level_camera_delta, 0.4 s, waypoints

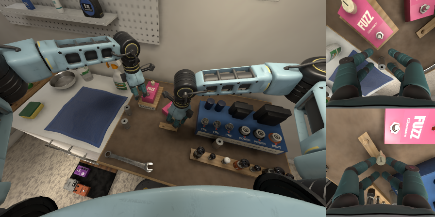R 65 479 260, 0 100 0, 71 0 71, 16, tips 19 -15 131, 19 17 131, -19 10 129, -19 -10 129. L -115 429 379, 0 100 0, 47 0 -88, 31, tips 19 24 131, 19 -23 131, -19 -24 131, -19 24 131. Base. Camera 549, 0 83 56, 100 0 0

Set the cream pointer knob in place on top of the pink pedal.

R499467539500577500484t500507497i500488496m500496498r500503498 L500500500t500500500i500500500m500500500r500500500
